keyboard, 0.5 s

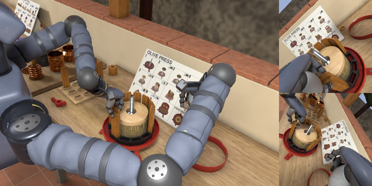R 185 512 660, 0 100 0, -27 0 96, 49, tips 15 3 125, 15 90 125, 6 44 75, -10 40 66, -22 39 60. L -68 628 789, 2 100 2, -71 2 -71, 7, tips 15 -30 124, 16 -58 125, 7 -45 62, -10 -43 56, -22 -42 51. Base. Camera 833, 2 56 83, 100 -4 0

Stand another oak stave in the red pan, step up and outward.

L> f11 w1 x7 thumb 0 6 1 index -1 -6 2
